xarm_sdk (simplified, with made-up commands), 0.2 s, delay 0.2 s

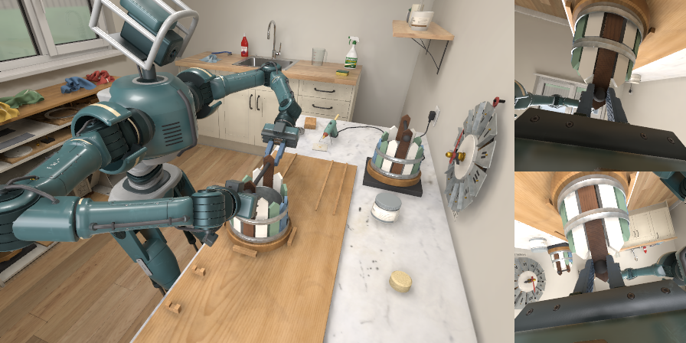R 407 -164 1065, -1 88 -47, -100 -1 0, 22. L 405 31 1067, 0 -88 -48, 100 1 -1, 22. Base. Camera 637 -705 1501, -30 80 -53, 93 36 2
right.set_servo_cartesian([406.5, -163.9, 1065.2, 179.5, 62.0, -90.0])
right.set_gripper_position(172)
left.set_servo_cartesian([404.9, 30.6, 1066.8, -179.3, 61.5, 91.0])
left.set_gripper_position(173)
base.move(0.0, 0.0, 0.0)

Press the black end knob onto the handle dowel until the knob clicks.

right.set_servo_cartesian([405.3, -160.7, 1065.9, 179.7, 62.3, -89.6])
right.set_gripper_position(2)
left.set_servo_cartesian([404.1, 28.5, 1066.5, -179.4, 61.8, 90.8])
left.set_gripper_position(0)
base.move(-0.1, 0.0, 0.0)
